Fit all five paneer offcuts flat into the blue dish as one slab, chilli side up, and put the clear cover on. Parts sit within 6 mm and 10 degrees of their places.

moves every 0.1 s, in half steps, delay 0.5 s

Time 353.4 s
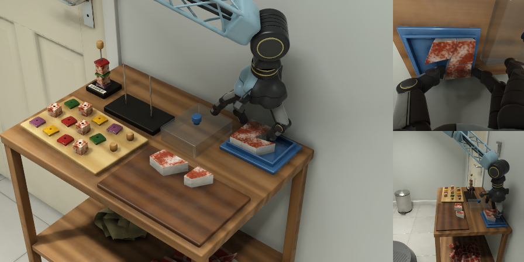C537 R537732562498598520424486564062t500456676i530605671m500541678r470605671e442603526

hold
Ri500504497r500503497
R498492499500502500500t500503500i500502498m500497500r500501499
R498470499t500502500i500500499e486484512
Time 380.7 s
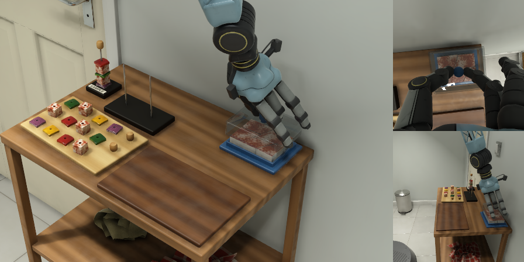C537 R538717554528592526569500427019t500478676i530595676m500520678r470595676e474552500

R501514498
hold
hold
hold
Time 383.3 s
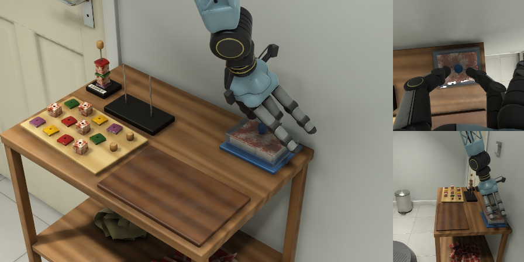C537 R536715552528592527569500427037t500469676i530624658m500529679r470625657e476548497

R493486492
Rt500499500
hold
hold
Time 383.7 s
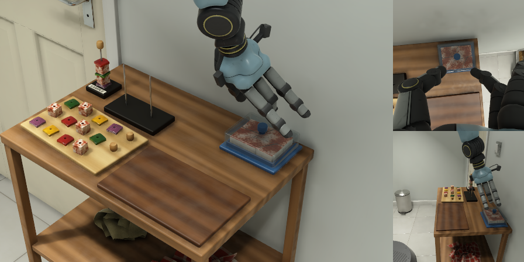C537 R530701545528592527569500427057t500459676i530623659m500540678r470625657e475532489

hold
hold
hold
hold
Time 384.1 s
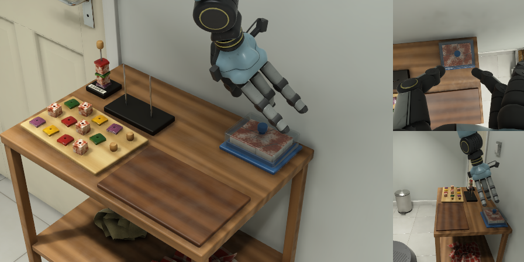C537 R529699544528592526569500427060t500457676i530623659m500540678r470625657e475530489

hold
hold
hold
hold
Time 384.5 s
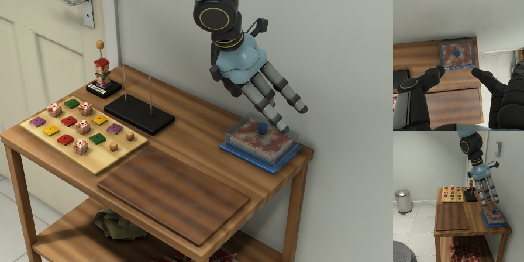C537 R529699544527593526569500427060t500457676i530623659m500540678r470625657e474530489

hold
hold
hold
hold
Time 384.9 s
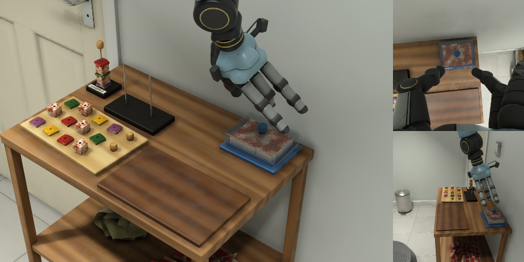C537 R529699544527593526569500427060t500457676i530623659m500540678r470625657e474530489

hold
hold
hold
hold
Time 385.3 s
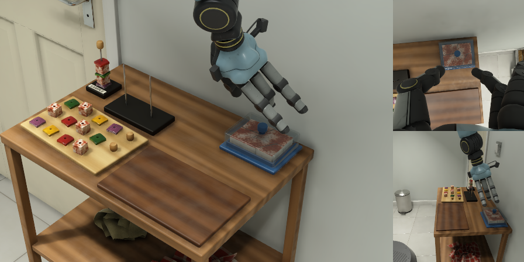C537 R529699544527593526569500427060t500457676i530623659m500540678r470625657e474530489

done
